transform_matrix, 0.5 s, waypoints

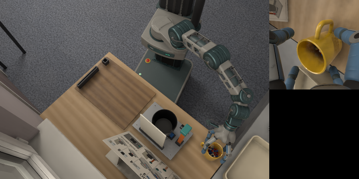R 595 548 83, 61 -3 -79, -53 73 -44, 120, tips 0 -69 157, 69 0 158, 0 70 158, -69 0 157. Base. Camera 967 345 1405, -34 -23 -91, -46 89 -5
matrix: -0.589 -0.527 0.613 0.595 -0.686 0.727 -0.034 0.548 -0.428 -0.440 -0.789 0.083; gripper: 0.120; thumb: 0.000 -0.069 0.157; index: 0.069 0.000 0.158; middle: 0.000 0.070 0.158; ring: -0.069 0.000 0.157
base: 0.000 0.000 0.000

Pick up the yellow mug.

matrix: -0.586 -0.528 0.616 0.595 -0.684 0.729 -0.027 0.547 -0.435 -0.437 -0.788 0.058; thumb: 0.000 -0.069 0.158; index: 0.070 0.000 0.158; middle: 0.000 0.070 0.157; ring: -0.070 0.000 0.157
base: 0.001 0.000 0.000
